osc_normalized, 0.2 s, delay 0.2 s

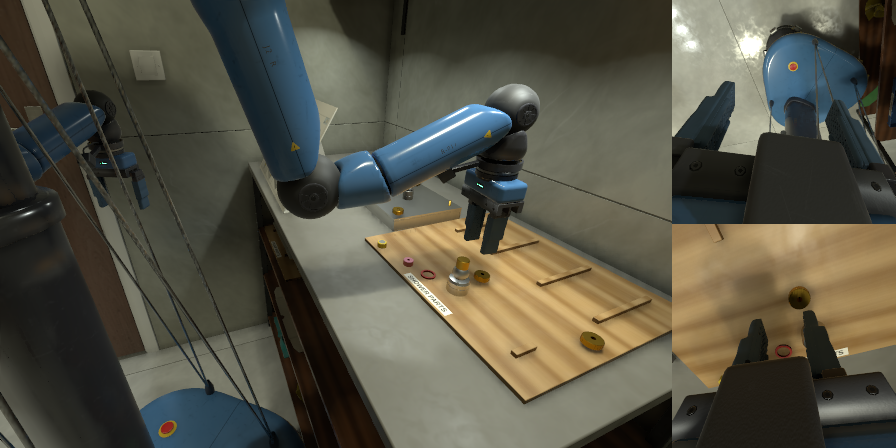R 279 -567 84, 1 -2 -100, -83 -55 0, 38. L 242 260 46, 0 0 -100, 25 -97 0, 94. Base. Camera -293 -485 377, 84 29 -46, 33 -94 1

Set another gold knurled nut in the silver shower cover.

[-0.005, -0.001, -0.001, 0.000, 0.000, 0.000, 0.18, 0.000, 0.000, 0.000, 0.000, 0.000, 0.000, -1.00, 0.000, 0.000, 0.000]
